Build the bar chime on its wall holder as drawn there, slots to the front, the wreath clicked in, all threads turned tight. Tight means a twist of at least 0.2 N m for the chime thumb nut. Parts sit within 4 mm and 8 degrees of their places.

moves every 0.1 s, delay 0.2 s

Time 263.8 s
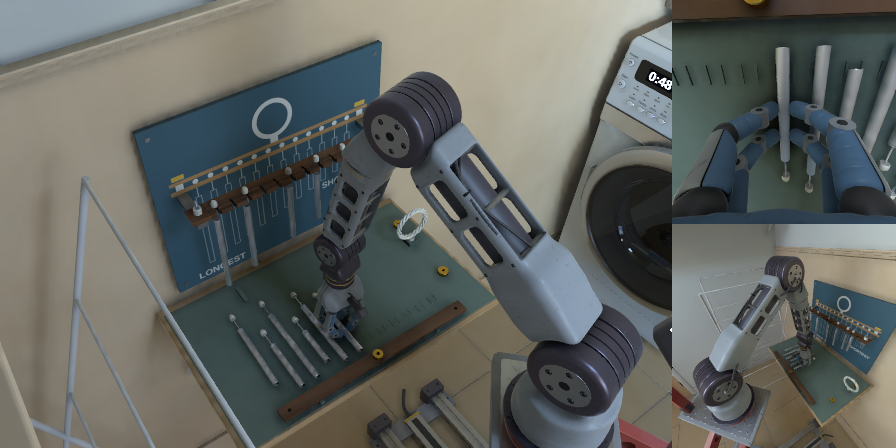C546 R501789458500600500417500444009t518488647i518513647m482513647r482488647e526638436

R501503500
R501496499i500491497
R500487500501500501500t500506498m500492497r500509497
R497476505505501507500
R494470511511501513500
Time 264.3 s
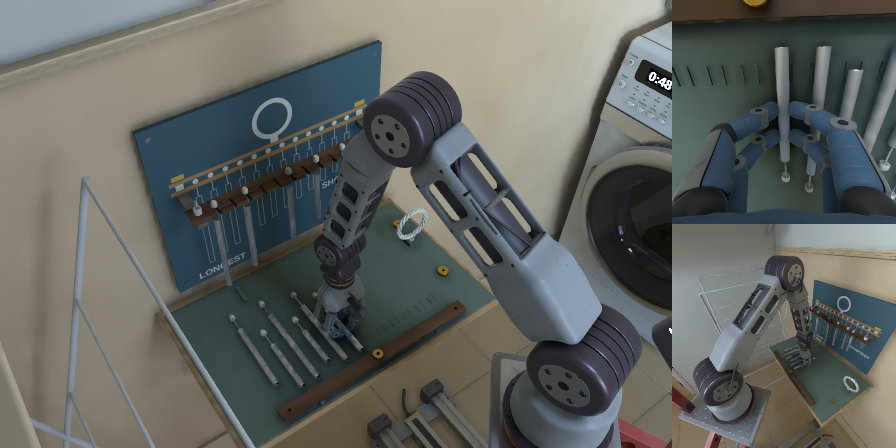C546 R501787457500600500417500444008t518488646i518512646m482512646r482488646e527636435

R494470514516501518500
R492475515519501519500
R493478516520501519500
R493480516521501518500
R493479516523501518500
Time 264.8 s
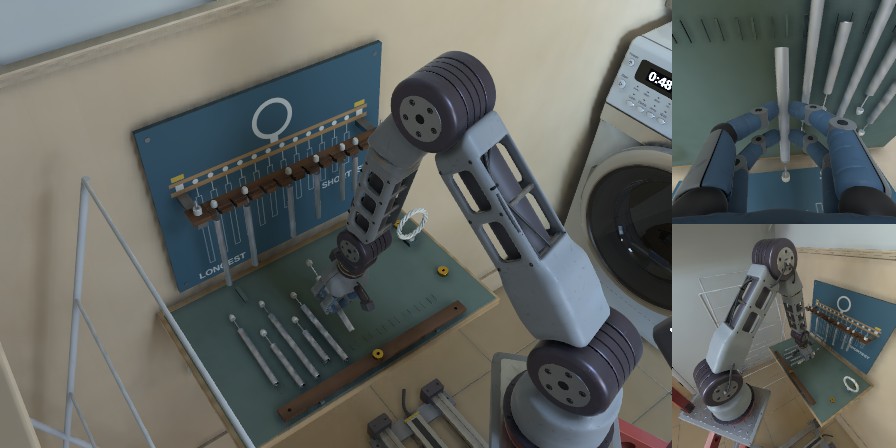C546 R497773465471591528418491444008t518488646i518512646m482512646r482488646e535625429

R493479516524501517500
R493479517524500516500
R493479517525500515500
R494478516526501514500
R493477516526501513500
